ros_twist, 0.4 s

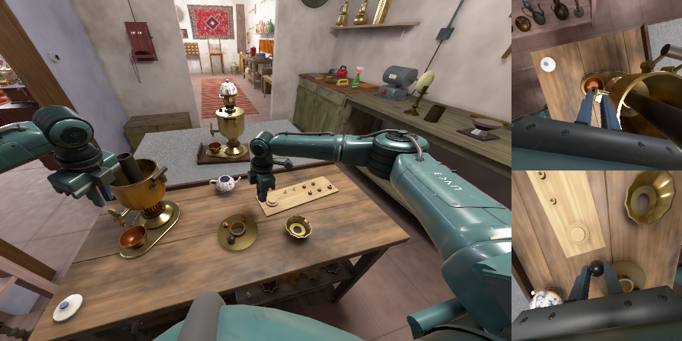R 524 -143 99, -1 0 -100, -100 -9 1, 25. L 502 292 220, 11 22 -97, 90 -43 0, 15. Base. Head -14 38. Camera 113 -21 550, 76 -19 -62, -24 -97 0

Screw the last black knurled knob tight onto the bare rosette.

right_twist: {linear: {x: -0.023, y: 0.069, z: -0.009}, angular: {x: 0.01, y: 0.00, z: 1.18}}
right_gripper: {position: 0.000}
left_twist: {linear: {x: 0.000, y: 0.000, z: 0.000}, angular: {x: 0.00, y: 0.00, z: 0.00}}
left_gripper: {position: 0.015}
cmd_vel: {linear: {x: 0.000, y: 0.000}, angular: {z: 0.000}}
head: {pan: 0.00, tilt: 0.00}
